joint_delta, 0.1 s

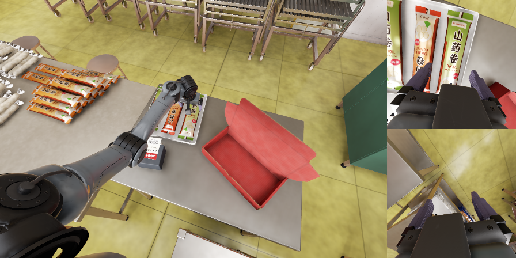R joints 92 70 -111 94 -71 -1 114, 442 -472 1008, 0 0 -100, 0 -100 0, 94. L joints 32 19 9 59 -34 -78 48, 627 453 923, 22 13 -97, 51 -86 0, 94. Torso joints 550. Base. Head 43 60. Camera 209 46 1668, 37 35 -86, 68 -73 0

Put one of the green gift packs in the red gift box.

L505507473460524539493500 B500500500
